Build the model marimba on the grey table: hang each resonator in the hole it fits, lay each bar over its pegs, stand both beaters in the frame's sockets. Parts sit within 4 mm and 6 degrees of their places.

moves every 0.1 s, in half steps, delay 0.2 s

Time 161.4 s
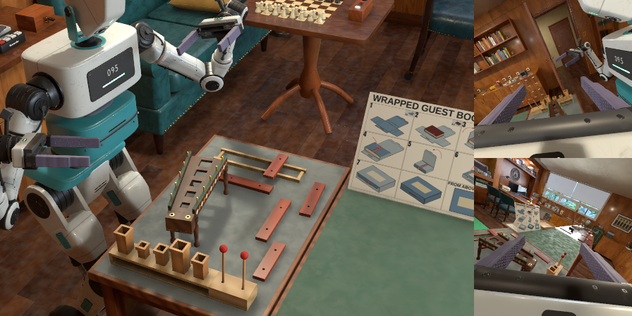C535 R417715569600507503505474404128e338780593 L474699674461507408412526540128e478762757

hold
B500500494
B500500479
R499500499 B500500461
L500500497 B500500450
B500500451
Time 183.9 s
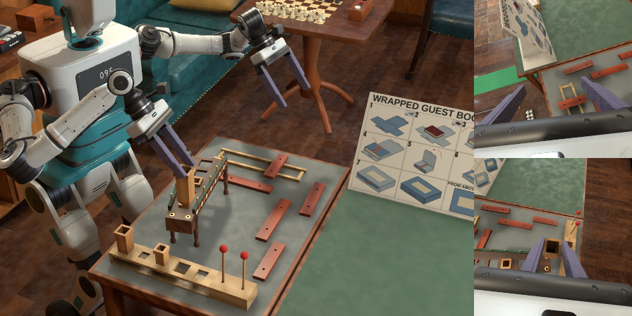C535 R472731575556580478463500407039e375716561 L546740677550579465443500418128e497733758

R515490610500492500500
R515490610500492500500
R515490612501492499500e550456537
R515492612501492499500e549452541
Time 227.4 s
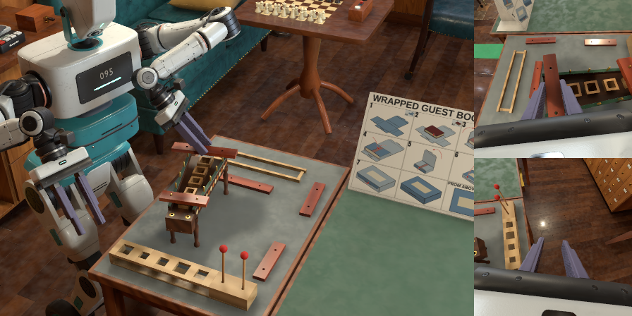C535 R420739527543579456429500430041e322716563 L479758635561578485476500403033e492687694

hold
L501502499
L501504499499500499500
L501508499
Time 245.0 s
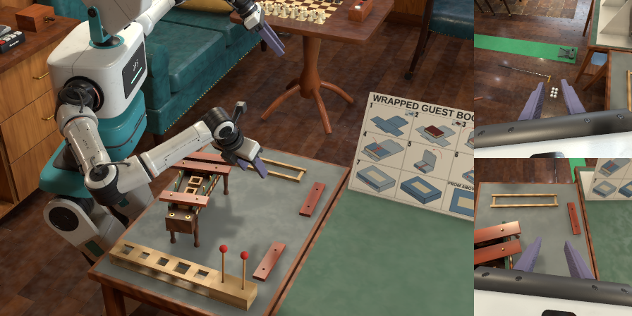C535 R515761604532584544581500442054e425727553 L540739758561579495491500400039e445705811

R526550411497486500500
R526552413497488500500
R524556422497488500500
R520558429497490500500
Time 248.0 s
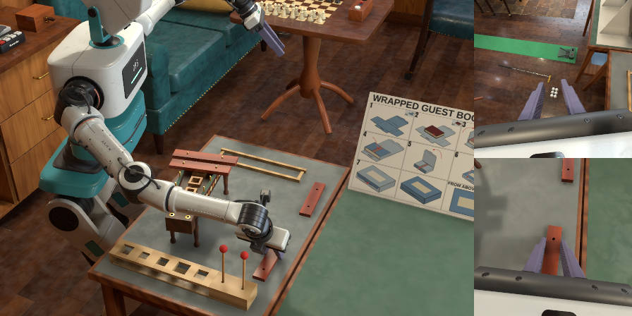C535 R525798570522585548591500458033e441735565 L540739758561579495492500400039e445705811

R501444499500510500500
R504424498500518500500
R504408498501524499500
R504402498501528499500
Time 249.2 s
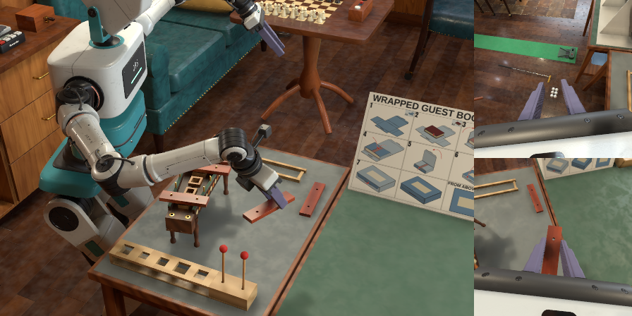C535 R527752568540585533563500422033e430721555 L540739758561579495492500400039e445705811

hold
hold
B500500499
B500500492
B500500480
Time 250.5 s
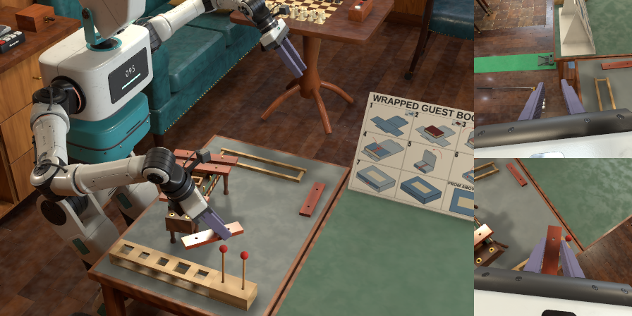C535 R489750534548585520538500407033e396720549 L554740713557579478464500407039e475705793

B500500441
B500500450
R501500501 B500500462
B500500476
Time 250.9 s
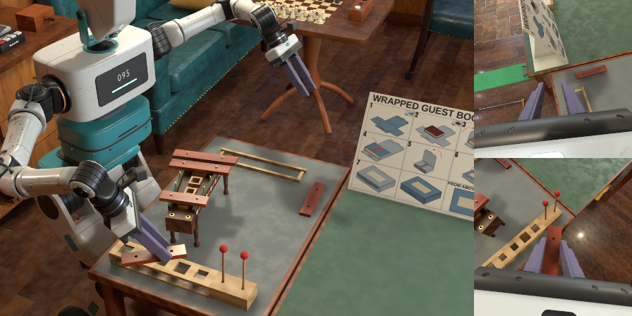C535 R456750517552585509518500402033e364720551 L557739678552579467446500416039e499705770

R503500503 L500500503
R503500503 L502500504
hold
hold
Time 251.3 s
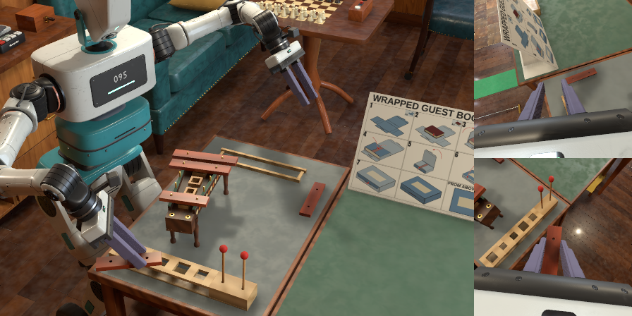C535 R449751514552585507513500401033e358720553 L556739671550579464442500419039e503705765

hold
R504500514500502500500
R510502531500504500500
R517504553500506500500
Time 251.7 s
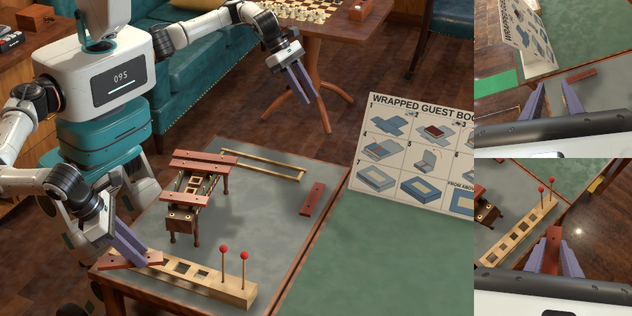C535 R449751515552585507513500401033e359720552 L557739671550579464442500419039e502705765

R523504571500508500500
R528504586500510500500
R528506592501512501500
R531504594503512500500
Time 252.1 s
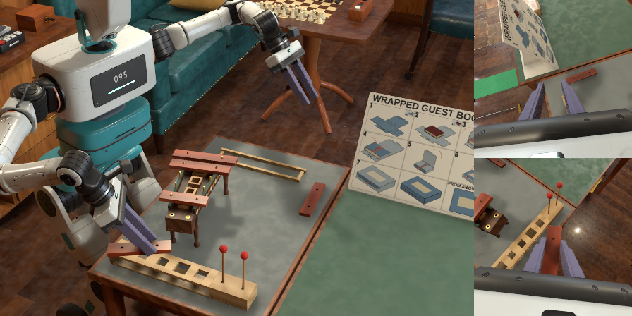C535 R454751528552585503508499400033e355722553 L557739671550579464442500419039e502705765

R531504594503512500500
R531506594503512500500
R531506594500512500500
R531506594500512500500
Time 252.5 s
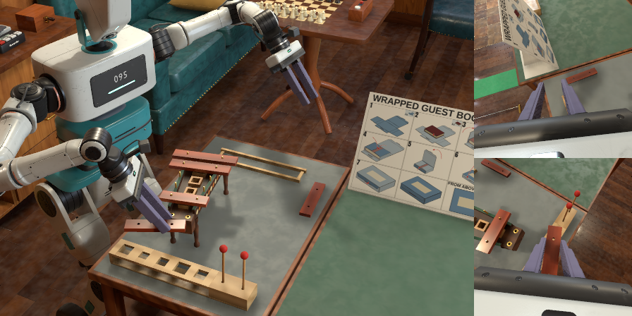C535 R460753548552585499498500400033e355723553 L557739671550579464442500419039e502705765

R531504594501512501500
R530504593503510500500
R530506593500510500500
R530508590500512500500
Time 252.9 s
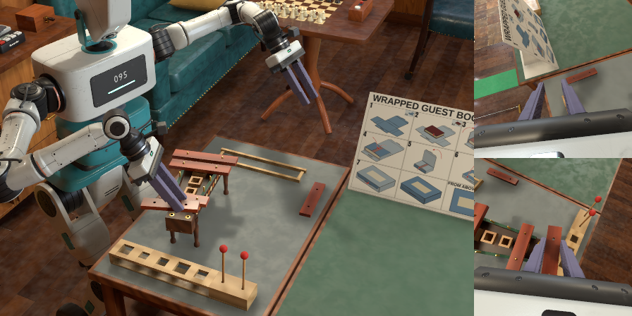C535 R467754569551586494489500401033e364724553 L557739671550579464442500419039e502705765

R529508585500512500500
R523510577501510501500
R521514567501508501500e559494518
R516518549501506499500
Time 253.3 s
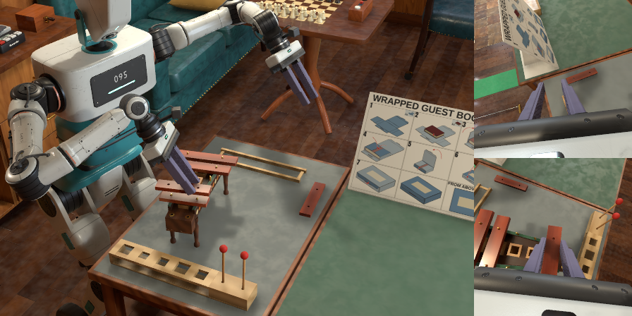C535 R474756588551586490480500402033e379724555 L557739671550579464442500418039e502705765

R510518531
R504512514
hold
hold
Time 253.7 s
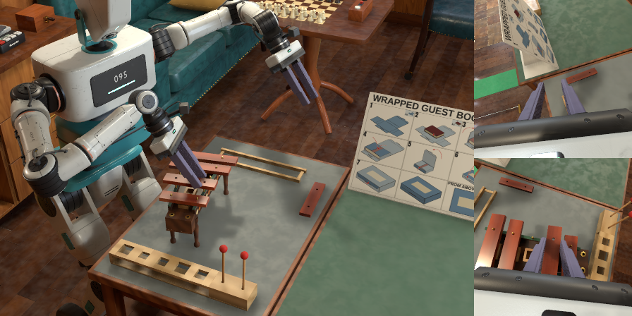C535 R477759597551585488477501403033e388724558 L557739671550579464442500419039e502705765

hold
R497500500
R496500502
R496500502503500500500
R497502500
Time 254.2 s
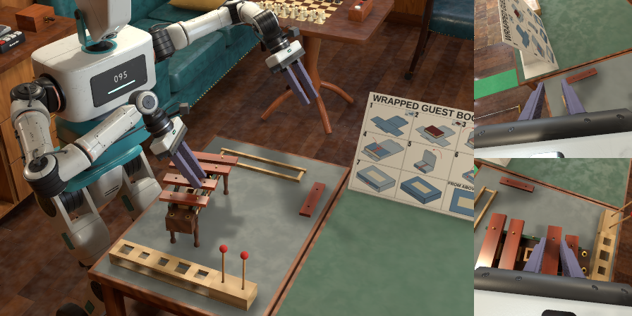C535 R477759598551585488477501403033e388724558 L557739671550579464442500419039e502705765

R497504500
R499506501
R500508500
R500510500
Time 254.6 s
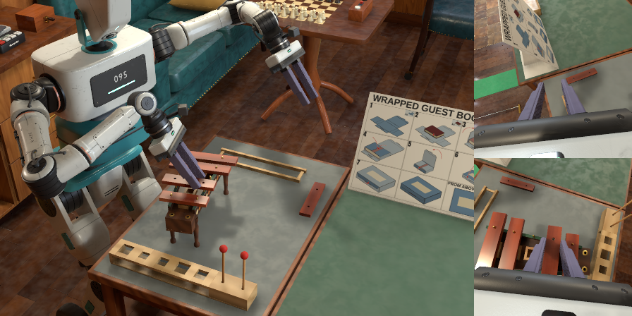C535 R476760598551585490477502403033e388725558 L557739671550579464442500419039e502705765

R500510500
R500510500
R500508500
R500508500
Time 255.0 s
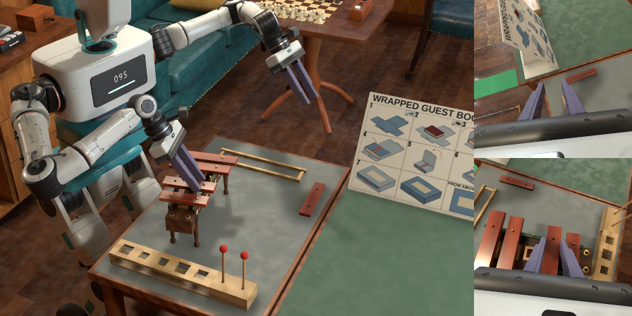C535 R476762598551585490477502403033e387726558 L557739671550579464442500419039e502705765

R500510500
R500510500
R500506500
hold
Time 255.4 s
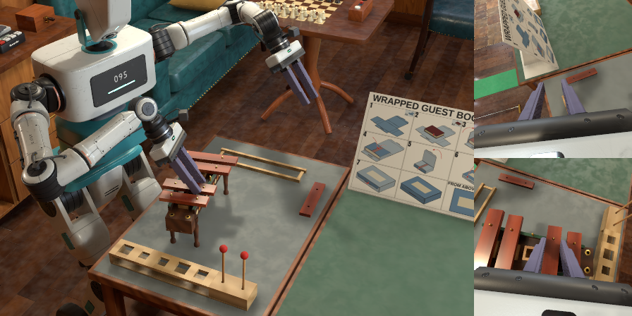C535 R476764598551585490477502403033e387727558 L557739671550579464442500419039e502705765

hold
R499502499500500500510
R499502499500500500506
hold
R500502500
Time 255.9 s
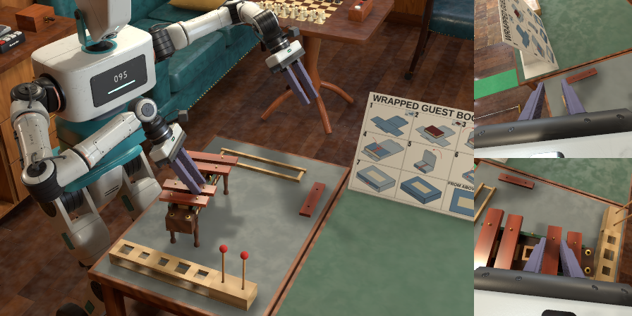C535 R476764598551585489477502403033e387728558 L557739671550579464442500419039e502705765

hold
hold
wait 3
R500484500 L501506493500506500515
R498468496500502500500 L500514484500512500500
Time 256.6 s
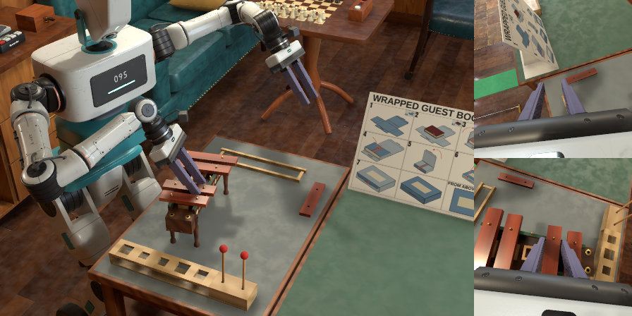C535 R476765598551585489477502403039e387728558 L557739671550579464442500419039e502705765

R487458475499506499500 L500524476500520500500
R473452452499510499500 L501532466499526499500
R459458432499514499500 L500540460499532499500
R451468419499516499500 L502542459500534500500
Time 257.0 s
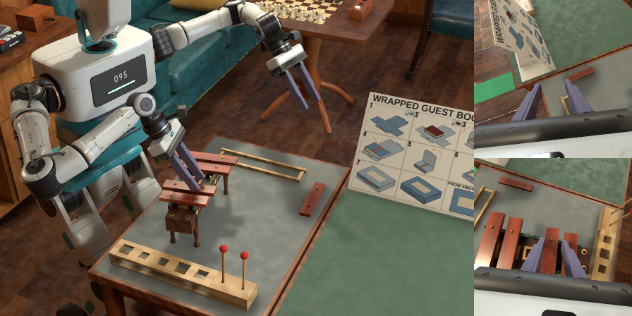C535 R475759595551585488475502403039e386725557 L557742668547579460435500424054e503705765

R449476412497518497500 L502542456499536501500
R448478411497520497500 L500542455497536500500
R448482411497520497500 L500542457499534499500
R447482413497518497500 L499542459499534499500
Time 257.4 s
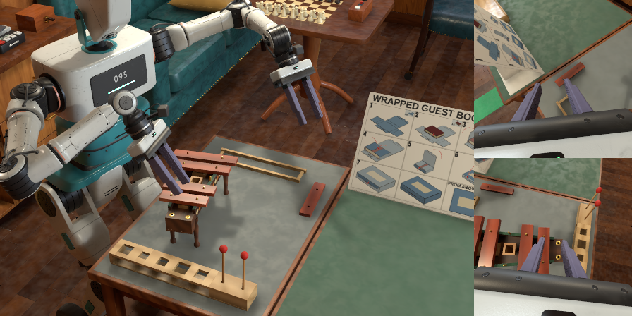C535 R465751579551584481464501407039e372722553 L557751659535579449418500443054e505707762

R445484411497518497500 L500542457499536499500
R446482410497520497500 L502542459499536499500
R448482411497520497500 L500542460499536499500
R448482411496518499500 L499542462499536499500
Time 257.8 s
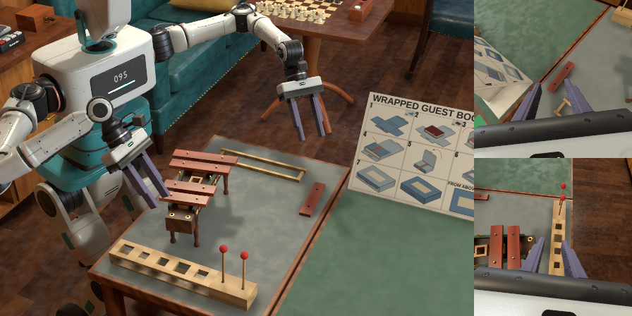C535 R453747559550582472451500413039e355721553 L557761650521578441406499466054e508709756

R446482410497518500500e445484510 L498542460499534499500
R447482413497520497500 L500544460499534499500
R450482418497518497500 L501544463499534499500
R454484425497516497500 L499542465500532500500
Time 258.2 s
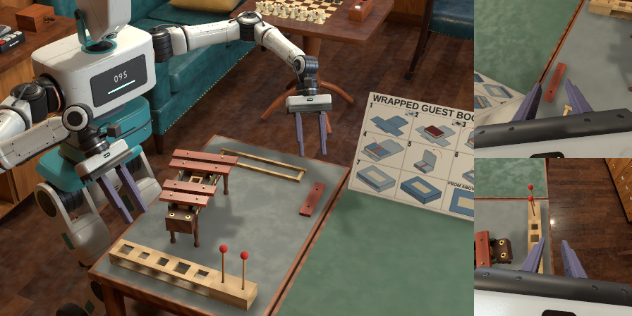C535 R441743540546581464439499421039e342718555 L557770641504577437400500492054e512712746

R465488443499512499500 L501540466500532500500
R477492463499508499500 L499540467499530499500
R489496482 L501544469499528499500
L500542473499526499500
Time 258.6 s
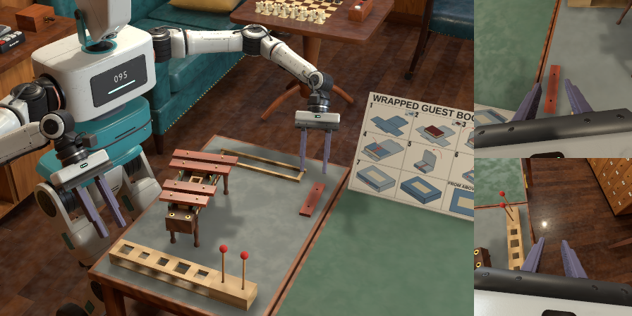C535 R431740524543579457430500428039e334717557 L557779633488577437402499518054e516718732

L500536479499518499500
L501530487501512499500
L500516494
hold
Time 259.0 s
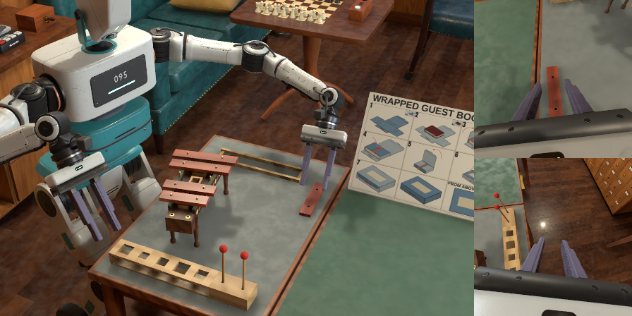C535 R430739522543579456429500430039e333717558 L556788627477576440407500536054e516725716

hold
hold
hold
hold
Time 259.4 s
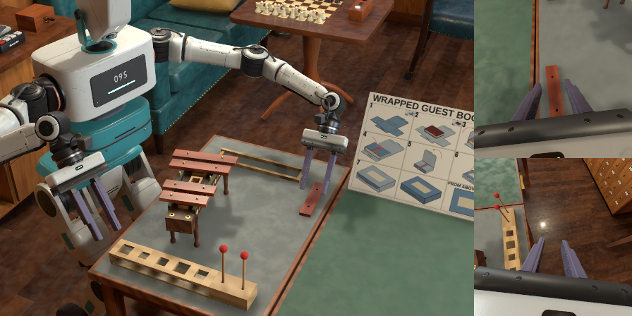C535 R430739522543579456429499430039e333717558 L556790626475577441408500538054e515726713

L503500500
hold
hold
L500500500
hold
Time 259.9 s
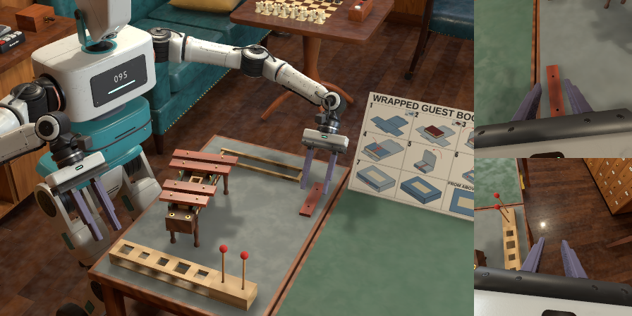C535 R430739522543579456429499430039e333717558 L557790626476577441407500538054e515726713

hold
L499508499
L497518500
L499526501
L499528501
L499524501
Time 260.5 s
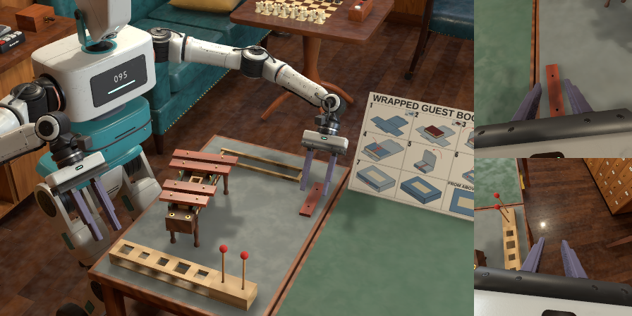C535 R430739522543579456429499430039e333717558 L556793627476577441408500538054e515728712

L501518501499500501471
L500510500
L500506500
hold
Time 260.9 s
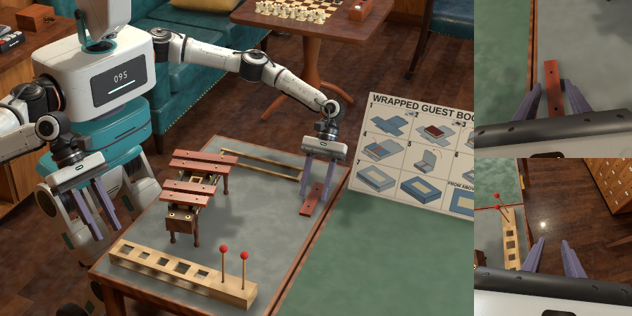C535 R430739522543579456429499430039e333717558 L556797627475576440408500538054e514730711

hold
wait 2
L500500500501500499490
hold
L500492500
